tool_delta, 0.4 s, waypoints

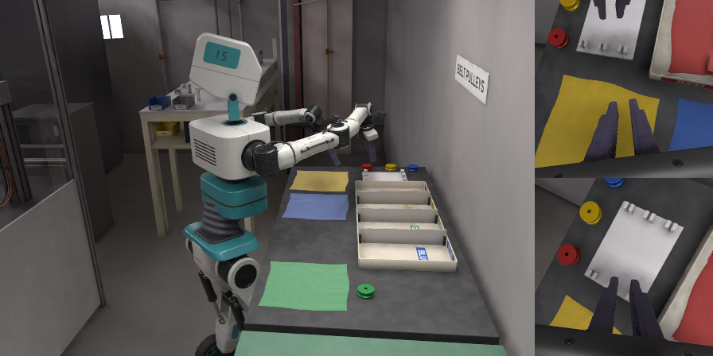R 437 725 2090, 22 94 27, 21 23 -95, 18. L 269 723 2055, 40 90 17, 21 9 -97, 18. Base. Camera 844, -2 36 93, 100 5 0

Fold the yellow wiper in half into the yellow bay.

R500500500 L500500500 B500500517
